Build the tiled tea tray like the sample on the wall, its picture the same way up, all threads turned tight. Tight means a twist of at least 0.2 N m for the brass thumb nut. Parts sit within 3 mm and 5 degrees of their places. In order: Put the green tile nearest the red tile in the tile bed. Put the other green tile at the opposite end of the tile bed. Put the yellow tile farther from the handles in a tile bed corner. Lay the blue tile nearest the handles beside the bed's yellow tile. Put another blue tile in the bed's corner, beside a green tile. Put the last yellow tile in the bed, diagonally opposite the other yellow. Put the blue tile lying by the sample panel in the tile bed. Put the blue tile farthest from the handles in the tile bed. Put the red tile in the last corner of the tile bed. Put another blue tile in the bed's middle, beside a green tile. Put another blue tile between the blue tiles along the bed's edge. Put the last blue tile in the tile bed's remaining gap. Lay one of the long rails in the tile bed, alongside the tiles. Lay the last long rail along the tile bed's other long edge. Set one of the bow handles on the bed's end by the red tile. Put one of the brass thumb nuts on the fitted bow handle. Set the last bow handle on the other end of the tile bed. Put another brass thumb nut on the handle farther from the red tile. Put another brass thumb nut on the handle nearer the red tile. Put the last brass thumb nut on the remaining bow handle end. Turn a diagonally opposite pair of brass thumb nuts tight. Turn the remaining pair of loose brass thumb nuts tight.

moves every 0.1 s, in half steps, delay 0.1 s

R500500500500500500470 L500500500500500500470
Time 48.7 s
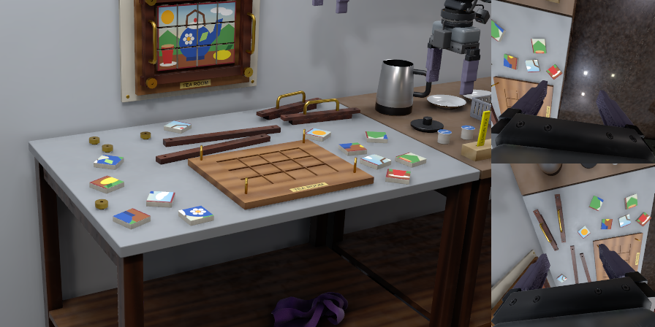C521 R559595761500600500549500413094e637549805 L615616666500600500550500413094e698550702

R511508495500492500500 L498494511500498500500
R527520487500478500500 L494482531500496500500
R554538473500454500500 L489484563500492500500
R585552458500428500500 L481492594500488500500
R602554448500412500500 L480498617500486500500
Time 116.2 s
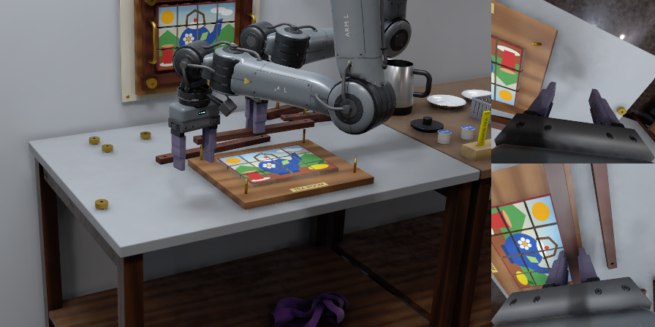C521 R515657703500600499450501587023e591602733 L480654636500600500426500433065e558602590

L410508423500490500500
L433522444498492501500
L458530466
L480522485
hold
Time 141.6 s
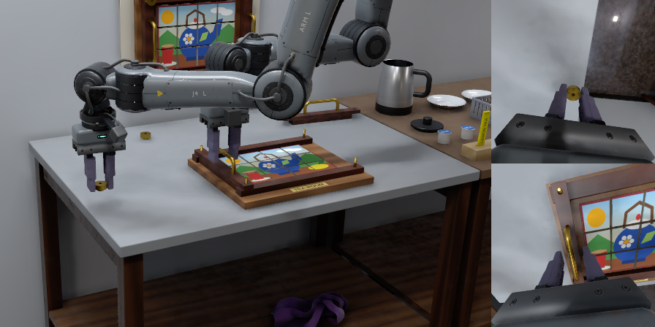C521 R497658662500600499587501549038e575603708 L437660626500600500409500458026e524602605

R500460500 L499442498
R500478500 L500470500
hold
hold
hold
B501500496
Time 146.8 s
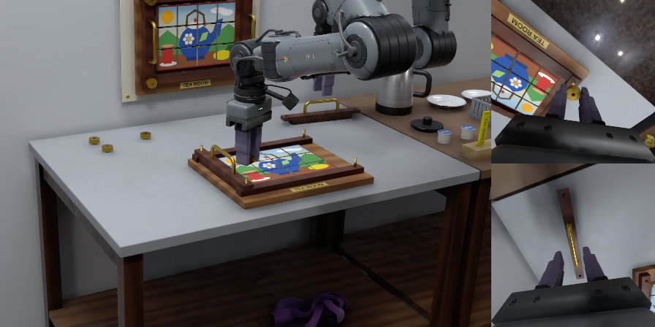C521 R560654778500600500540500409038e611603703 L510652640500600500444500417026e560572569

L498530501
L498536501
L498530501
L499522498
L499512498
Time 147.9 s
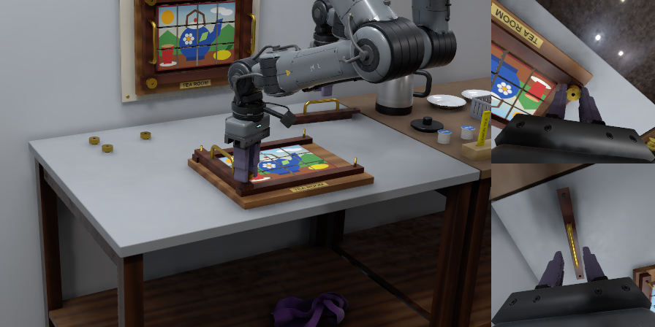C521 R560656778500600500540500409038e611602703 L510661640500600500444500417026e565575575

R502566499 L501504502
R502558499 L501504502
R500542500500500500462 L500504500500500500514
R498520501
hold
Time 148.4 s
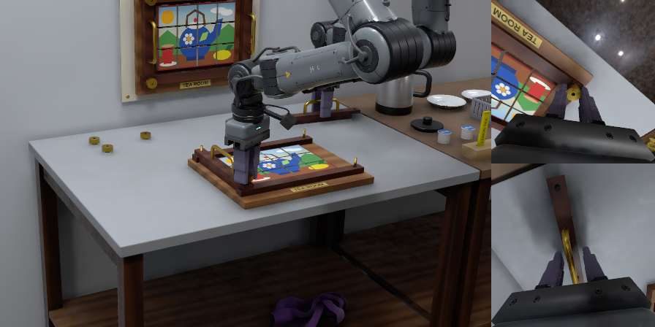C521 R560670778500600500541500409038e611603704 L510662640500600500445500417026e564575576

R500500500
hold
hold
R500496500 L500496500
R502476499 L500476500
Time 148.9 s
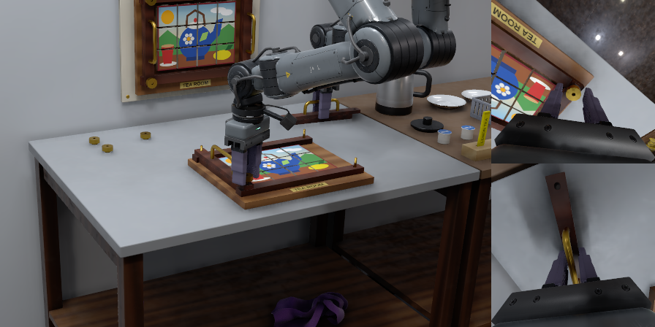C521 R560671778500600500541500409024e611603704 L510662640500600500445500417040e564575576

R500450493500494500500 L499454503
R499430467500480500500 L488452515500502500500
R498422436500462500500e539488464 L475460531501506502500
R497446406500444500500e558480457 L459478557502512503500
R499478383499430498500e571472455 L444494578502516503500
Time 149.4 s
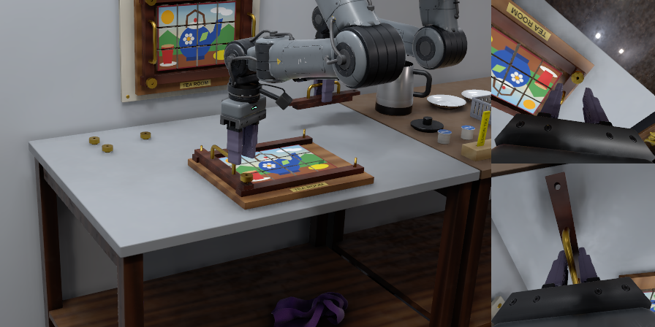C521 R560655768500600501559501419024e616601699 L506651645499600500442500419040e556576571

R497494374499424498500e581466467 L435500590505518504500
R497498374498424501500e587466493 L434500592505518504500
R497502374498424501500e586470524 L435500594505518504500
R495502371498424501500e578476556 L433498593505518504500
R494500369498422501500e557486582 L433498593505518504500
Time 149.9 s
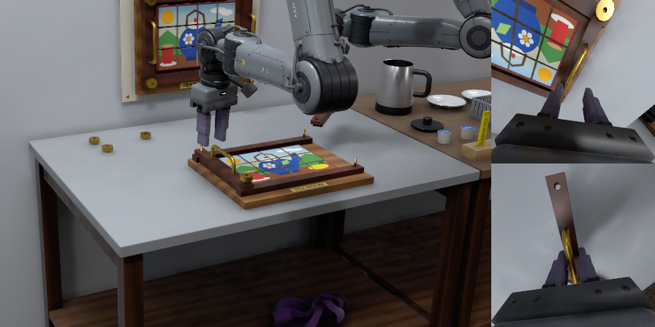C521 R559654733500600501597500477024e639593696 L488651670496600505429500430040e541595589

R495500371498424501500 L433500593505518504500
R497502377498428501500 L431500595505520504500
R499502390497434499500 L433498593505520504500
R501506420497452499500 L434498592506518506500
R500512450499472498500 L433500591506518506500
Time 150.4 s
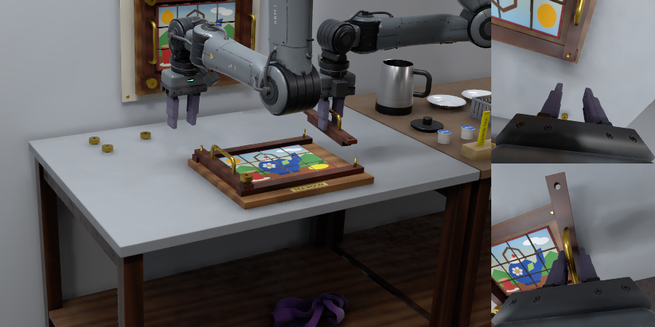C521 R558654701500600500591500542024e645593722 L470651696494599510417500444040e528604615

R500522478499486498500 L434500592505518504500
R499530496 L434500595505518504500
R500520500 L434506592507518503500
R501508502 L438516587507518503500
L452546568504514502500
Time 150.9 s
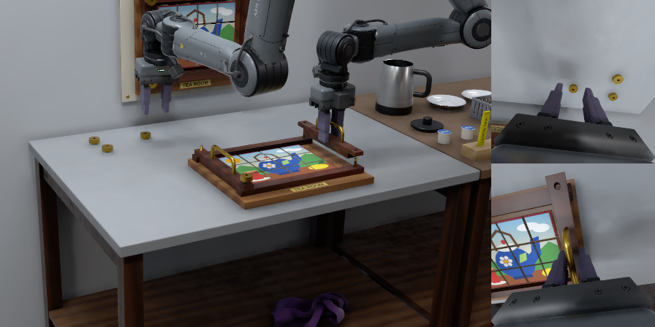C521 R558659697500600500587500550024e641594727 L452652722493598516409500459040e514602640

L466572547504508502500
L484570523503504501500
R501498497 L494550506
L499526498501500502500
hold
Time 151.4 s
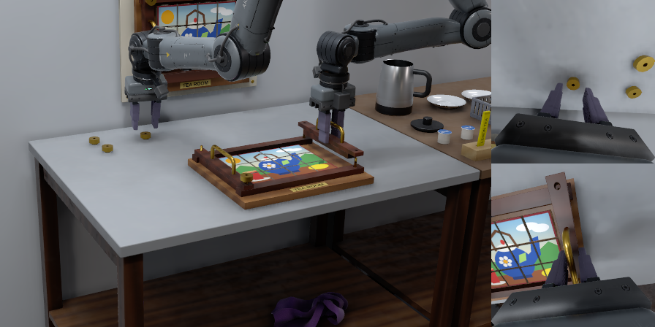C521 R558659697500600500587500550024e641594727 L446667731494598518406501465040e505598651

L501502497
hold
hold
R500502500
R502504499
R501506497
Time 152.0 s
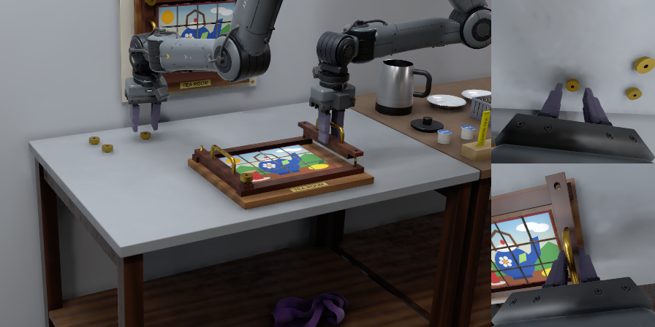C521 R558660697500600500587500550024e641594727 L446667731493598519406500465040e505598650

R499508498
R498510501
R500510500
R502510499
R500510500
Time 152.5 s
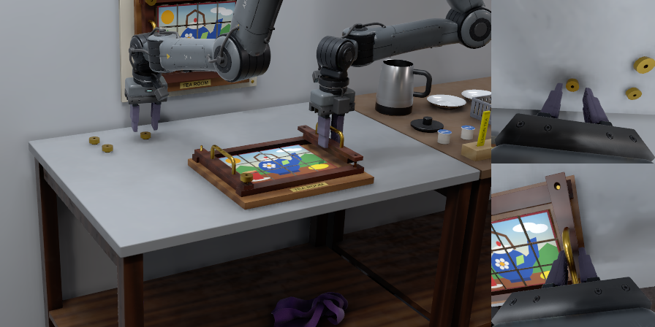C521 R558662697500600500587500550024e639595729 L446667731493598519406500465040e505598650

R498510501
R500510500
R502510499
R500508500
hold
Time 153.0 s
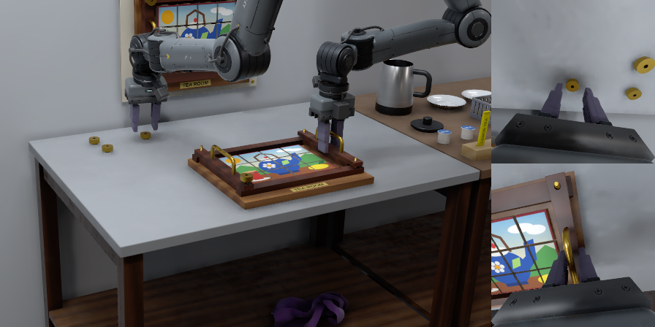C521 R558665697501600500587500550024e638595732 L446667731493598519406500465040e505598650

hold
hold
R500500500 L502510499
R500502500 L503520498
R501504502 L503524498
R500504500500500500514 L502522499500500500460
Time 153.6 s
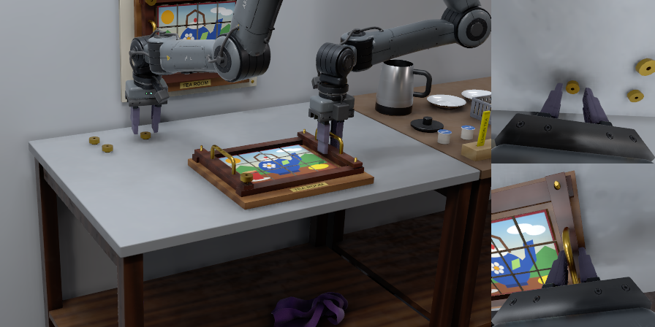C521 R558666697500600500587500550024e638595732 L446670730493598519406500465040e505598650

R500502500 L500514500
hold
hold
hold
hold
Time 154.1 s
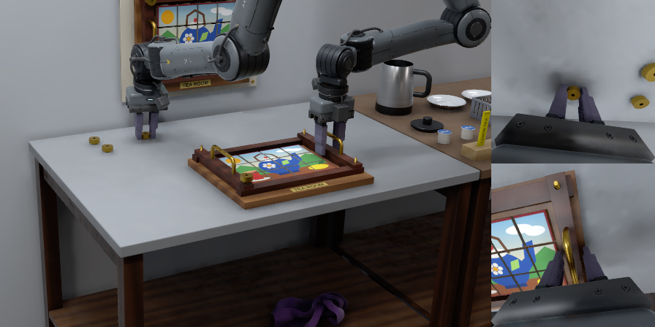C521 R558666697500600500587500550038e637595733 L446673730493598519406500465025e505598651

R500496500 L500496500
R500476500 L503476501
R500452500 L509450499
R501436497 L534420497
R502432499 L563400494
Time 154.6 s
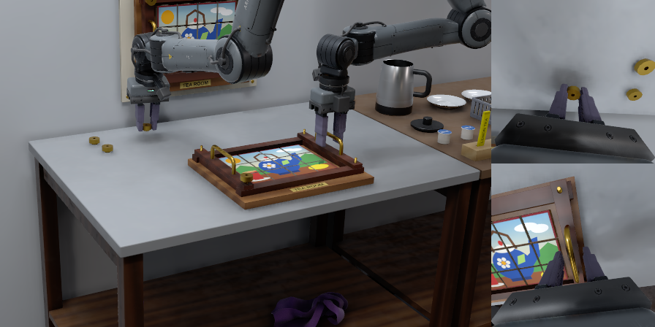C521 R558659697500600500587500550038e640595728 L448665730493598519406500465025e506599649

R514456507500504500500 L595408491
R528484517500508500500 L620428489
R562498538502516499500 L633460490
R593502556500524500500 L633486490
R612512567501530502500 L635500489
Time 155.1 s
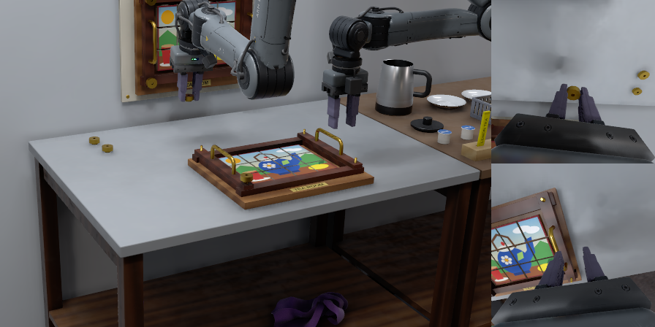C521 R568651702500600499591500541038e650589724 L477646727492598519406499465025e517603636

R611522565501530502500 L634504487
R582532554500522500500 L630502490
R550536531500514500500 L629500488
R523526513 L629502483
L629502488
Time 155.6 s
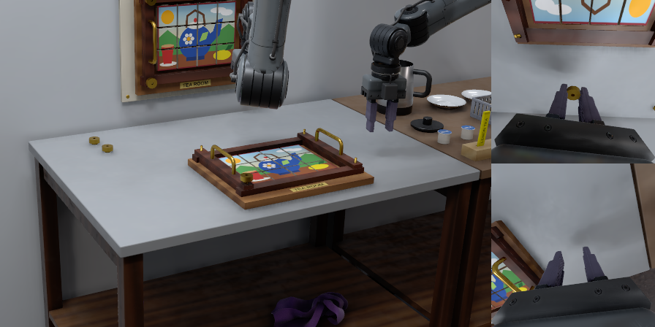C521 R590658715500600500598500522038e666567746 L514646723493598519406500465025e515604624

L626504490
L616510490
L587522493
L554530495
L525520498
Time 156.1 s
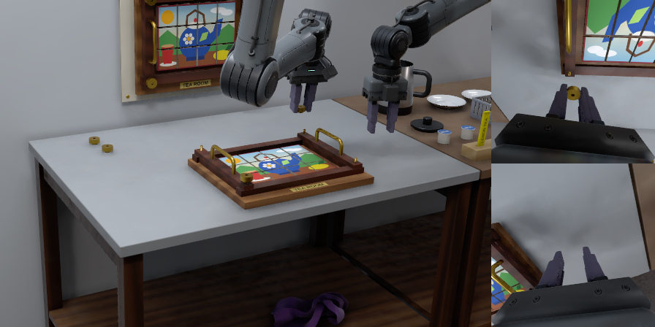C521 R590659716500600500598500522038e666566748 L541648721493598519406500465025e509603628

L507508500
hold
hold
hold
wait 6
L500508500
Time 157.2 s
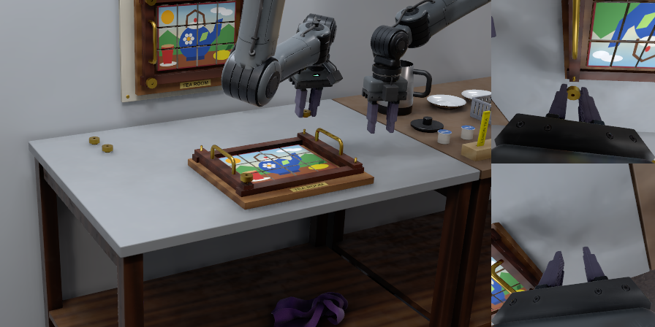C521 R590659716500600500598500522038e666566748 L545651720493598519406500465025e510603629

L500518500
L502530499
L502536499
L500530500
L500522500
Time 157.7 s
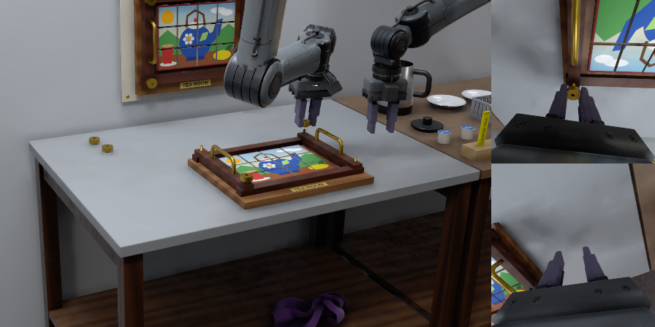C521 R590659716500600500598500522038e666566748 L545658720493598518406500465025e511603628

hold
hold
hold
hold
L500504500
L500508500500500500516
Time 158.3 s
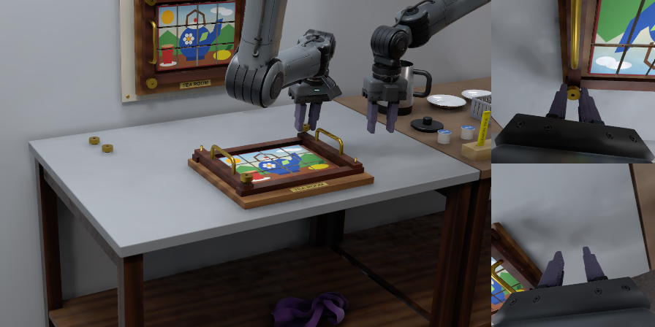C521 R590659716500600500598500522038e666566748 L545660720493598519406500465025e512604627

L500506500
hold
hold
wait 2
L500498500
L500484500
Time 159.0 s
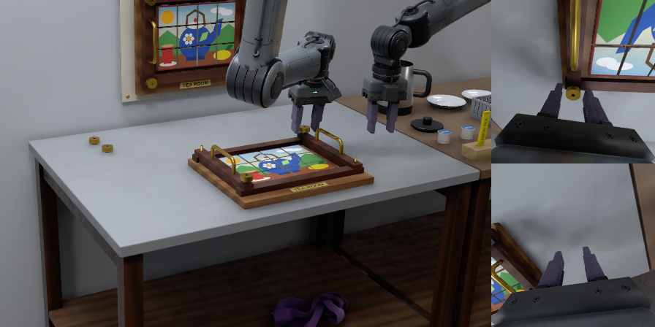C521 R590659716500600500598500522038e666566748 L545661720493598519406500465041e512604627

L498472501
L486480500500498500500
L468492500497494499500
L433498497496486498500
L400500498496478498500
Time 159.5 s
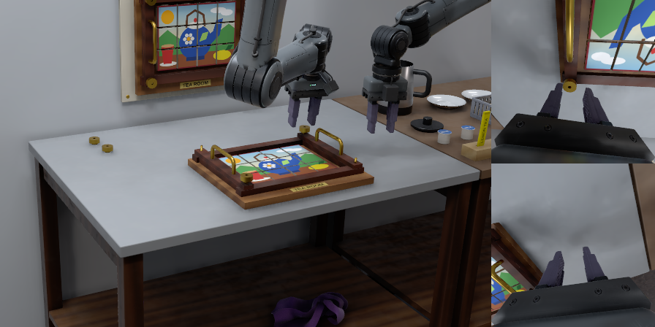C521 R590659716500600500598500522038e666566748 L543657720493598518407500464041e512604627

L374502495496474498500
L365500497494472499500
L362500496493470497500
L364500498495470496500
L364500498496470498500
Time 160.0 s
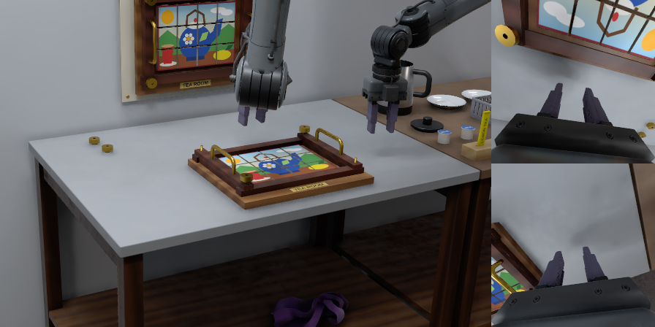C521 R590659716500600500598500522038e666566748 L508657719492599511419500442041e516604623

L362500499496472498500
L360498500496472498500
L364498498496470498500
L364498498495470496500
L364500498497472495500
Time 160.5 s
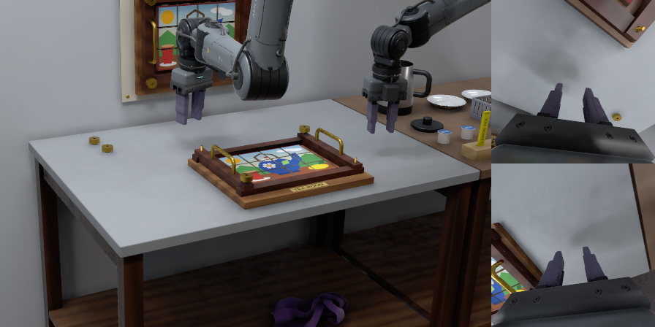C521 R590659716500600500598500522038e666566748 L470657719494600505438500422041e514603635

L364500498498472497500
L364498498498472497500
L365498497498472497500
R500500500 L371502498498472497500
L396520500498478497500
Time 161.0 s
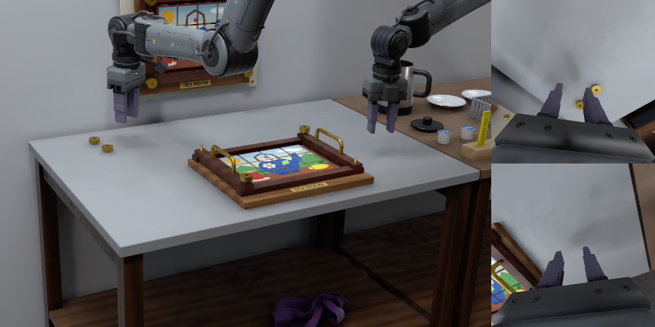C521 R590659716500600500598500522038e666566748 L433657718498600501461501408041e496595653

L427538499499484498500
L464546497
L489542498
L500526500
hold
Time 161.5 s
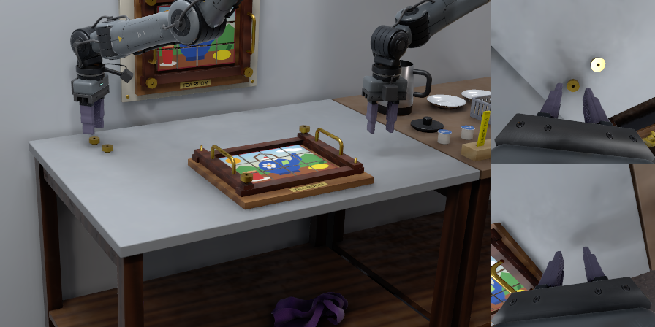C521 R590659716500600500598500522038e666566748 L416667718501600500473500404041e482583663

hold
hold
L500512500
L500524500
L500526500
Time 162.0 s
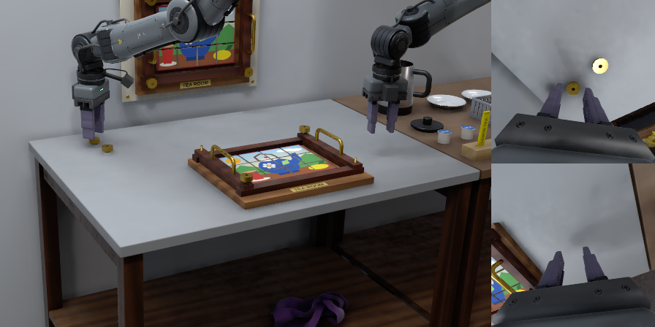C521 R590659716500600500598500522038e666566748 L417669718500600500473500404041e481582663

L500522500500498500460
L500514500
L500504500500500500500
hold
hold
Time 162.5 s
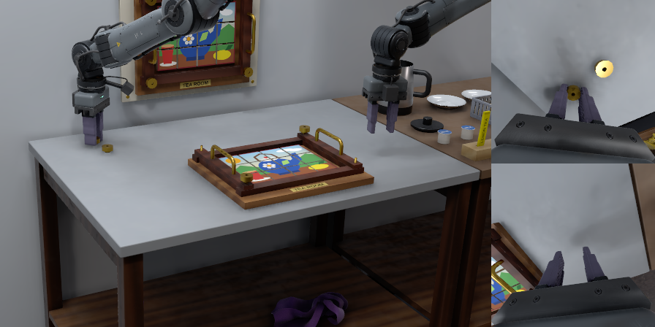C521 R590659716500600500598500522038e666566748 L417673718500600500474500404025e478579665

hold
L500496500
L502476499
L506454498
L524436489
L540426480
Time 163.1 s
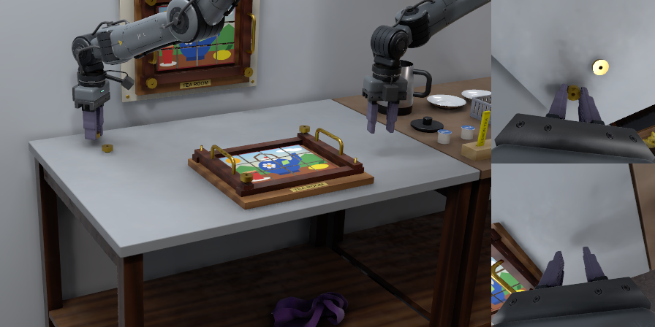C521 R590659716500600500598500522038e666566748 L417670718500600500474500404025e482583663

L556426472
L578430462
L601438454
L620462446
L626486440e565534403
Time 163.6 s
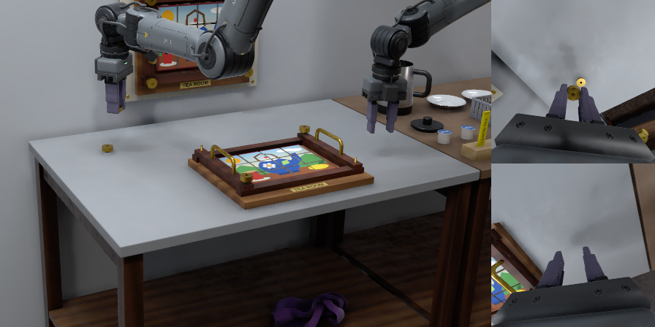C521 R590659716500600500598500522038e666566748 L435648709499600501474500404025e499598645

L627500439
L627502439
L626506440
L621510443
L591520456
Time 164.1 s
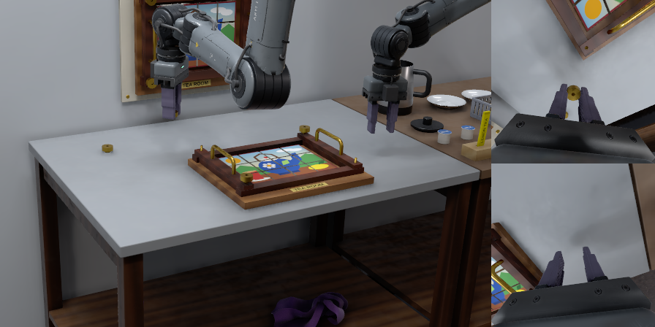C521 R590659716500600500598500522038e666566748 L469647692500600500474500404025e516604617

L559530473
L530524487
hold
hold
hold
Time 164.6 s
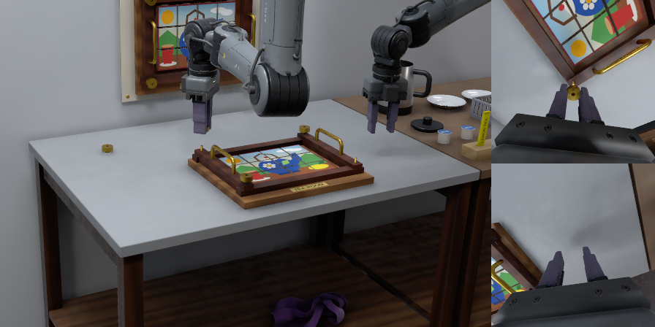C521 R591659716500600500598500522038e666566748 L484652685500600500474500404025e523602605

hold
hold
L500500500
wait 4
L500508500
L500518500
L500530500
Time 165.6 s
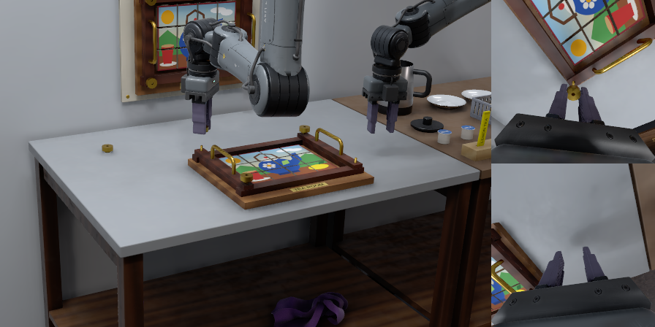C521 R590659716500600500598500522038e666566748 L484652685500600500474500404025e523602606

L498536501
L497532499
L499522498
L502510499
hold
